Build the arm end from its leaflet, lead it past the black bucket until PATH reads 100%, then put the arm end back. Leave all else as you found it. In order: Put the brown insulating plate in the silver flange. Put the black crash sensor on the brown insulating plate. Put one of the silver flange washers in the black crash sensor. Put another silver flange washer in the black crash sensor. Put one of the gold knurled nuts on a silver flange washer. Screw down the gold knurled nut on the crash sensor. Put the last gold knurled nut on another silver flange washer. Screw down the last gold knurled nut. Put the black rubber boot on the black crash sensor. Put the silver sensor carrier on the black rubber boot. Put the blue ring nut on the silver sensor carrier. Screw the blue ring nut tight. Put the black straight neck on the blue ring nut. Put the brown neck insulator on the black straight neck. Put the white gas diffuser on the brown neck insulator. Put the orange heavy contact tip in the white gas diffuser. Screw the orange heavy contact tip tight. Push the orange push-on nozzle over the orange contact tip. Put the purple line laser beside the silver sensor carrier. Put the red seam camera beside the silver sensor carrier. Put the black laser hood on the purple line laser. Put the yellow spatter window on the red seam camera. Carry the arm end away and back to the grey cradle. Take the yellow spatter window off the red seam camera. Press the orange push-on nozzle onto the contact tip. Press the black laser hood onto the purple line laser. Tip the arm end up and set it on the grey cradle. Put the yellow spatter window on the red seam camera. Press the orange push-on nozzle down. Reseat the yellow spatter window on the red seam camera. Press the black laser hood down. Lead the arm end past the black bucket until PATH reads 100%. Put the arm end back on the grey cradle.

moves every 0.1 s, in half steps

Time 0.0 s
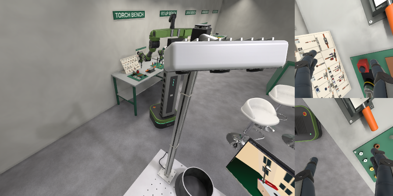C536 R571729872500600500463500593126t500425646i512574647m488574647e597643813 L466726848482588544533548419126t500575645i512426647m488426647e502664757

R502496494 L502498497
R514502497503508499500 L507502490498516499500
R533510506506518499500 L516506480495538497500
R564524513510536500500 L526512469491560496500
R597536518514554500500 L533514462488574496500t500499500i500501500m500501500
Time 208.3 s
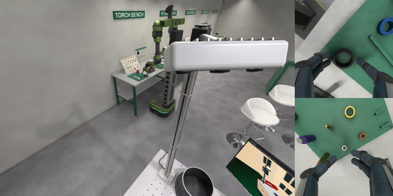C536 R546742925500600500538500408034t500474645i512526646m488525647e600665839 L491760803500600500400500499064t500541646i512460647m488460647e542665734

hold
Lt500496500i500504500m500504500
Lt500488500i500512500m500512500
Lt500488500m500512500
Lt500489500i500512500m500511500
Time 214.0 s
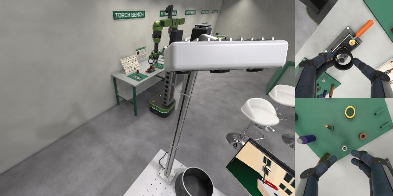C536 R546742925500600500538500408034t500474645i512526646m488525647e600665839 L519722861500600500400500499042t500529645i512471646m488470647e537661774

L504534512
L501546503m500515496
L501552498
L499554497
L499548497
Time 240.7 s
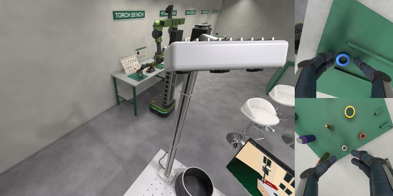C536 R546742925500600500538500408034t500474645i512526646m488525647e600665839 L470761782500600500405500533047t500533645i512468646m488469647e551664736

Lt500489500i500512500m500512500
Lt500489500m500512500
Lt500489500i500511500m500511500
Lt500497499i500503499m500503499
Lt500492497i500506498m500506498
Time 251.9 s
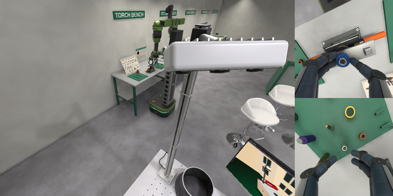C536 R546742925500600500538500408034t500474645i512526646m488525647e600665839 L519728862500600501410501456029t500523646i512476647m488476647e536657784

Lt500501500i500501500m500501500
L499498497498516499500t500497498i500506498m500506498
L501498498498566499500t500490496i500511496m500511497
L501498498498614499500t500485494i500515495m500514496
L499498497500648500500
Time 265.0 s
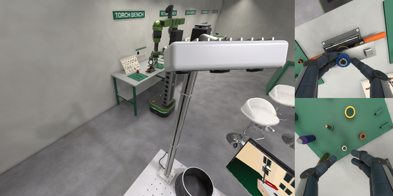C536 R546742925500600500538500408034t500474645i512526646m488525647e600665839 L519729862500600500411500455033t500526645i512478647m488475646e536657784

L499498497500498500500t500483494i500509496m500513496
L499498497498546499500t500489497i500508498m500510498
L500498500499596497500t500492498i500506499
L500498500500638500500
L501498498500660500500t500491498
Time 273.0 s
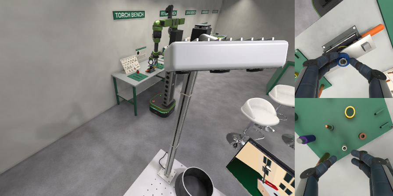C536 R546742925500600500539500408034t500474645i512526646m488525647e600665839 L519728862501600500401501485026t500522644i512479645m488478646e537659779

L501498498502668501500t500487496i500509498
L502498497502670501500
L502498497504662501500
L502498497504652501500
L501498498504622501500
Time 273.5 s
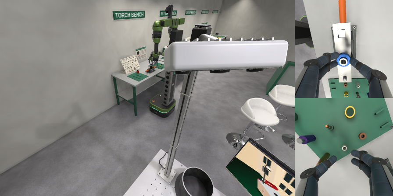C536 R546742925500600500538500408034t500474645i512526646m488525647e600665839 L520728862501600498439502580026t500522644i512480646m488479646e535664763

L501498498504580501500
L501498498504542501500
hold
hold
hold
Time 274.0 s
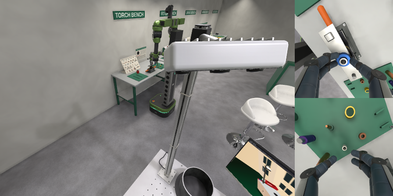C536 R546742925500600500538500408034t500474645i512526646m488525647e600665839 L519728862500600500470500595026t500522644i512480646m488479646e535664760

L502498497
hold
Lt500493498i500504499m500506498
Lt500501500i500501500m500501500
Lt500502500i500498500m500498500
Lt500502500i500497500m500497500
Lt500503500i500496500m500496500
hold
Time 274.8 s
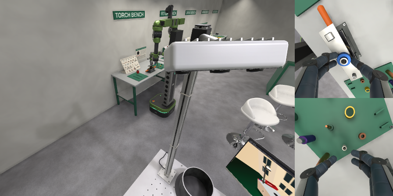C536 R546742925500600500538500408034t500474645i512526646m488525647e600665839 L520728862500600500471500596033t500526645i512477646m488475646e535664760

hold
Li500497500m500498500
L499500497500478500500
L501500496500440500500t500501501i500497500
L501500496500402500500m500499500
L499498497500370500500t500501501
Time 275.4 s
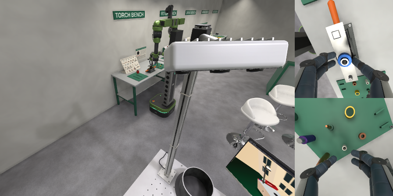C536 R546742925500600500538500408034t500474645i512526646m488525647e600665839 L520729862501600499444501583039t500529645i512473646m488473647e535664761

L498498499501350503500t500501500
L497496501501336503500
L497496501499330504500
L498496499499328504500
L499496497499336504500t500496500i500503500m500504500
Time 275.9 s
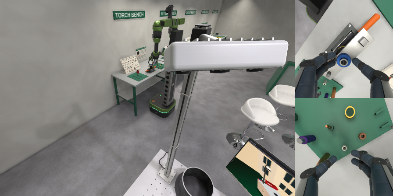C536 R546742925500600500538500408034t500474645i512526646m488525647e600665839 L520729862502600500400502491040t500530645i512472646m488472647e537660776

L498494496498380503500t500489500i500511500m500511500
L499496494498428503500t500494499i500504500m500505499
Lt500493498i500505499m500506498
L501498496500496500500t500492498i500506499m500509498
L499498497500530500500t500492498m500511498
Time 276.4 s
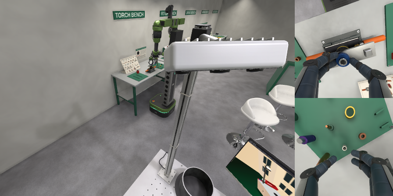C536 R546742925500600500538500408034t500474645i512526646m488525647e600665839 L519728862500600500412500452028t500522645i512479646m488476647e536656785

L499498497498564499500t500492498i500507499
L499498497500592500500t500491497i500507498m500511497
L498498499500600500500t500490497i500507498m500512497
L498498499502578501500t500489496i500508497m500512496
L499498497502548501500t500488496m500513496
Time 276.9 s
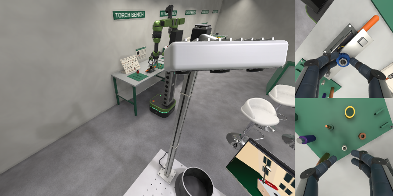C536 R546742925500600500538500408034t500474645i512526646m488525647e600665839 L519728862500600499400500502026t500522645i512480646m488477647e537660777

Lt500487496i500509497
Lm500514495
Lt500486495i500510497m500515495
hold
L501498498500504500500t500484494i500511496m500516494
L501498498500524500500
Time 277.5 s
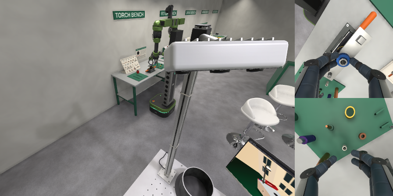C536 R546742925500600500538500408034t500474645i512526646m488525647e600665839 L519729862500600500400500509026t500522645i512480646m488478647e537661774

L500498500500548500500t500483494i500512496m500517494
L500498500500570500500t500482493i500513496m500518494
L500498500500576500500
L500498500502558501500t500480492i500514495m500519493
hold
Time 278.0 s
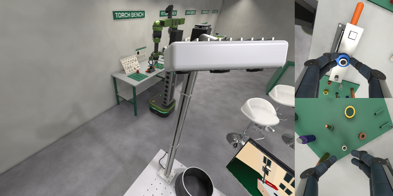C536 R546742925500600500539500408034t500474645i512526646m488525647e600665839 L519729862500600499410501544026t500522645i512480646m488478647e536662769

L501498498502516501500t500479492i500515495m500520493
Lt500478491i500516494m500521492
hold
hold
L503498499501546498500t500476489i500517493m500523491
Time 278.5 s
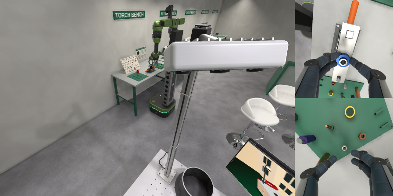C536 R546742925500600500538500408034t500474645i512526646m488525647e600665839 L519729862500600500414500551025t500522645i512480646m488478647e536663767

L503498499501588498500t500475489i500518493
L503496499501592498500m500524491
L501496498502564501500t500474488i500519492m500524490
Lt500473488m500525490
hold
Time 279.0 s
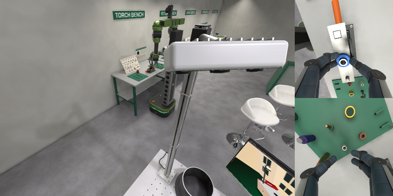C536 R545742925500600500538500408034t500474645i512526646m488525647e600665839 L519729862500600500442500582025t500521644i512481646m488478646e535664762

Lt500472487i500521492m500526489
hold
L502496497500504500500t500470485i500522491m500528488
L502498497500530500500
L504498498500560500500
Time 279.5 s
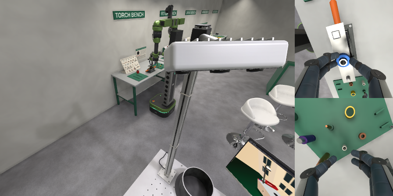C536 R546742925500600500538500408034t500474645i512526646m488525647e600665839 L519729862500600500446500584025t500521644i512481646m488478646e535664762

L503496499501562498500
L502496497501546498500
hold
hold
hold
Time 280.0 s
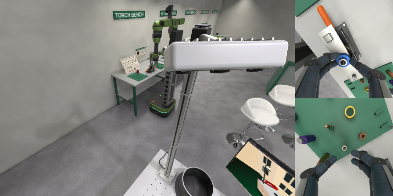C536 R546742925500600500538500408034t500474645i512526646m488525647e600665839 L519729862500600500471500596025t500521644i512481646m488478646e535664760

hold
Lt500476489i500518493m500523491
Lt500490497i500507498m500509498
Lt500501500i500499500m500499500
Lt500502500i500498500m500498500
L501498498t500502500i500497500m500497500
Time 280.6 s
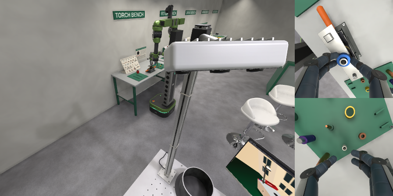C536 R546742925500600500538500408034t500474645i512526646m488525647e600665839 L519728862500600500472500596030t500525645i512479646m488476647e535664760

Lt500503500i500496500m500496500
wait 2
Li500497500
Lt500501500i500497500
L501498496502494501500t500502500
L501500496500464500500
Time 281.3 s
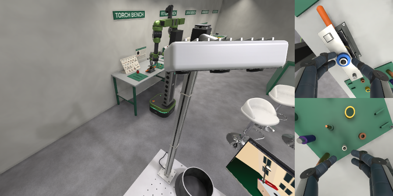C536 R546742925500600500538500408034t500474645i512526646m488525647e600665839 L519728863500600500471500596038t500528645i512473646m488473647e535664760

L501500496500424500500
L501500496500388500500
L499498497499360502500t500500501
L500496500501342503500
L499496502501332503500
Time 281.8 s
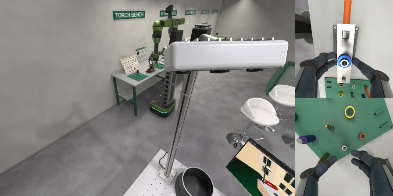C536 R546742925500600500538500408034t500474645i512526646m488525647e600665839 L520729861502600499418502557039t500529646i512473646m488473647e536663766

L499496502501328506500
L498496499499328504500
L498494496499350504500t500492500i500507501m500501500
L499496494498398503500t500496499i500501500m500503499
Lt500485495i500508498m500510497
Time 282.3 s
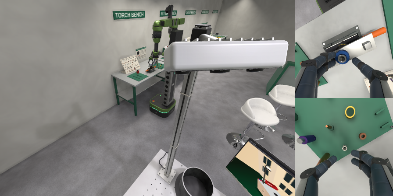C536 R546742925500600500538500408034t500474645i512526646m488525647e600665839 L519728863500600502409501460039t500529646i512472648m488473647e536657783

L502500490t500475489i500519493m500519494
L502502490497516498500t500466483i500528489m500525491
L503502492497564498500t500470486i500529490m500519493
L501502491497590498500t500481491i500530489m500513495
L498500492498578499500t500485494i500533489m500506499
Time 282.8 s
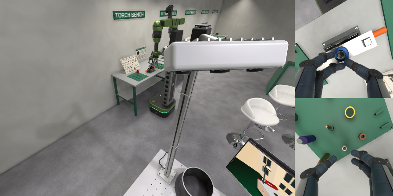C536 R546742925500600500538500408034t500474645i512526646m488525647e600665839 L520728863500600500404500472007t500509638i512470647m488498638e537658782

L498500489499548502500i500536487
Lt500486494i500538486m500503500
Li500537487
L498504489
Lt500487495i500535488m500501500
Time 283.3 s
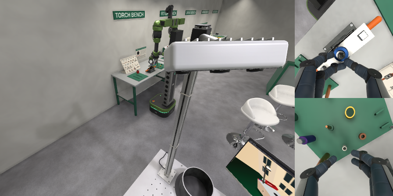C536 R546742925500600500538500408034t500474645i512526646m488525647e600665839 L520728863500600501400500491007t500509640i512470647m488500639e537659778

L498504489t500491497i500529491m500498501
L497504491t500493498i500528492m500497502
L496504492t500495499i500526493m500496502
L493504495t500496499i500525493m500496502
L493504495
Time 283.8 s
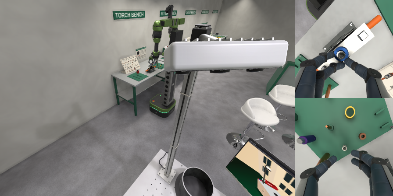C536 R546742925500600500538500408034t500474645i512526646m488525647e600665839 L519728864500600501400500492010t500510642i512470648m488496641e537659779

L492504497498502499500i500526493m500497501
L493504495t500495498i500525493
L495504497t500495498i500524493
L495502497i500522494
L495502497
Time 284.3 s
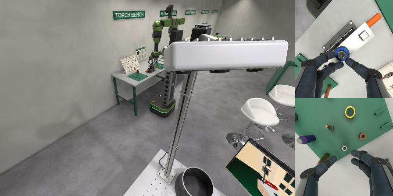C536 R546742925500600500538500408034t500474645i512526646m488525647e600665839 L518728865500600500400500492012t500512642i512472648m488493642e536658780

L495502497
L495500497
L495500497t500496498i500512497
Lt500499500i500501500
Lt500502500i500499500m500499500
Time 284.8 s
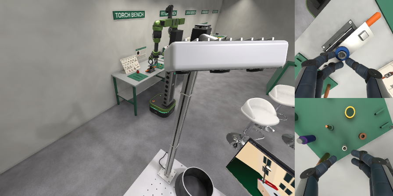C536 R546742925500600500538500408034t500474645i512526646m488525647e600665839 L518728866500600500400500492012t500512642i512471648m488493642e536658781

Lt500504500i500498499m500497500
Lt500504500i500499499m500496500
hold
hold
hold
Lt500511502i500493500m500486503
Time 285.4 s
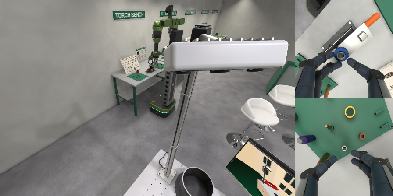C536 R546742925500600500539500408034t500474645i512526646m488525647e600665839 L517728865500600500400500492020t500516642i512468647m488489642e536658781

Lt500517502i500489499m500480503
Lt500516502i500491499m500481503
Li500498500m500487502
Lt500505501i500504500
Li500506500
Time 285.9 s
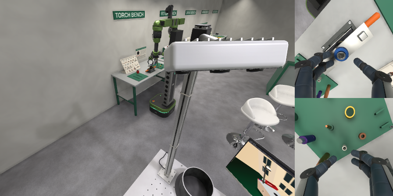C536 R546742925500600500538500408034t500474645i512526646m488525647e600665839 L517728865500600500400500493052t500533645i512461647m488468646e536658781

Lm500498500
hold
Li500502500
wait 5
L504500491
L507500483t500496500i500505500m500504500
L509500477i500504500m500503500
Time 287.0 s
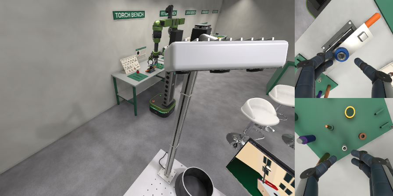C536 R546742925500600500538500408034t500474645i512526646m488525647e600665839 L518728865500600500400500493050t500534645i512467647m488466646e536658781

L510500475500506500500t500485497i500512498m500512498
L508500481500536500500t500498500i500502500m500502500
L505500489500570500500t500488497i500510498m500510498
L503500495500598500500t500505502i500497501m500497501
L501500498502608501500t500499501i500503500m500502501
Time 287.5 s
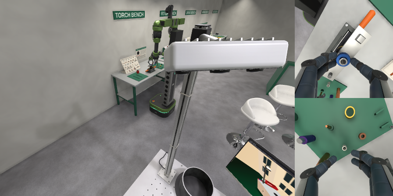C536 R546742925500600500538500408034t500474645i512526646m488525647e600665839 L519729862500600499402500519031t500524644i512476646m488476645e537661773

L501500498503584499500t500503501i500503501m500508501
hold
L499498497502522501500i500505500m500505500
Li500505500m500499499
L498500499500504500500t500496499i500503499m500504498
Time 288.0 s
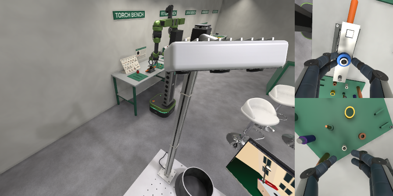C536 R546742925500600500538500408034t500474645i512526646m488525647e600665839 L519729862500600500415500553031t500527645i512479647m488478647e536663767

L498500499500504500500t500485496i500510497m500513496
L498500499500510500500t500475490i500519492m500522492
L499498497502516501500t500470486i500525489m500527489
L499498497502522501500
L499498497502522501500t500474488i500523490m500525490
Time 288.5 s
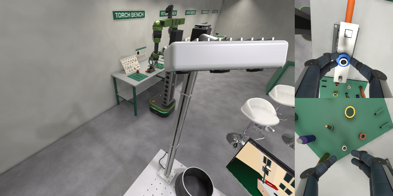C536 R546742925500600500538500408034t500474645i512526646m488525647e600665839 L519729862500600500419500559025t500522644i512481646m488480646e536663766

L499498497500518500500t500471486i500525489m500527489
hold
hold
hold
hold
hold
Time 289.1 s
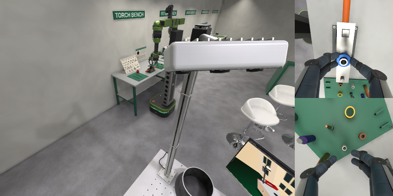C536 R546742925500600500538500408034t500474645i512526646m488525647e600665839 L519729862500600500424501565025t500522644i512481646m488480646e536663765

L499498497502516501500
L499498497502532501500
L499498497502546501500
L499498497502548501500
L499498497502538501500
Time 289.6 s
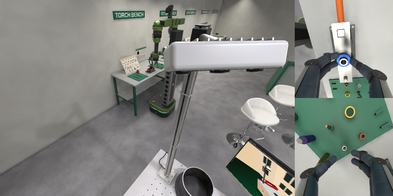C536 R546742925500600500538500408034t500474645i512526646m488525647e600665839 L519729862500600500438500578025t500522644i512481646m488480646e535664763

hold
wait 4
Lt500478491i500519493m500521493
Lt500492498i500507498m500507498
Lt500501500i500499500m500499500
Lt500502500i500498500m500498500
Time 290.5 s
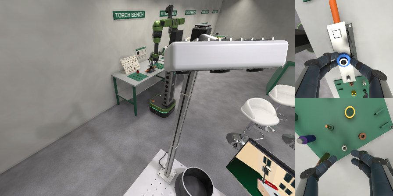C536 R546742925500600500538500408034t500474645i512526646m488525647e600665839 L519729862500600500445500584027t500523644i512480646m488479647e535664762

Lt500503500i500497500m500497500
Lt500504500i500496500m500497500
L501498498t500506501i500492500m500494500
L501498498t500503501
Li500495500
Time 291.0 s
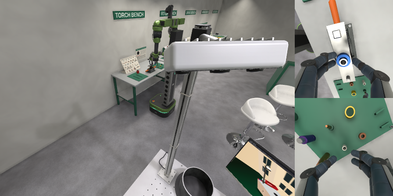C536 R546742925500600500539500408034t500474645i512526646m488525647e600665839 L519729862500600500446500584040t500530645i512473646m488472647e535664761

Lm500499500
L501498498500492500500
L501500496498456499500t500501500
L501500496498412499500
L501500496500376500500
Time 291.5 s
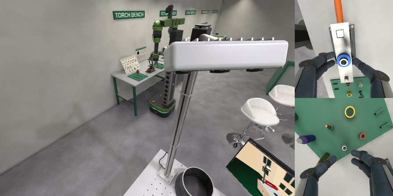C536 R546742925500600500538500408034t500474645i512526646m488525647e600665839 L519729862501600499433501574042t500530645i512471646m488471647e536663763

L498498499502366501500t500496500i500504500m500504500
L497496501502396504500t500489500i500512500m500512500
L498496499501436503500t500489500
Lt500497499i500502499m500504498
Lt500489495i500505497m500513495
